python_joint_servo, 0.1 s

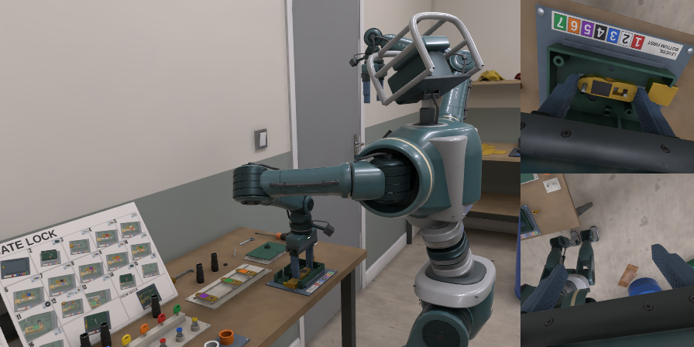R joints 7 139 21 91 -37 109 -163, 311 -358 504, 0 0 -100, 0 -100 0, 110. L joints 91 31 -116 117 78 -67 -92, 356 100 25, 1 -1 -100, -1 100 -1, 73. Torso joints 438. Base. Camera -287 1182 595, 57 -79 -21, -82 -58 -5
right.servo_j([0.114, 2.428, 0.358, 1.580, -0.646, 1.905, -2.850])
right.gripper.move(0.110)
left.servo_j([1.585, 0.547, -2.025, 2.039, 1.361, -1.163, -1.602])
left.gripper.move(0.073)
torso.move(0.438)
base.move(0.000, 0.000, 0.000)

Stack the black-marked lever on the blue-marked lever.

left.gripper.move(0.083)
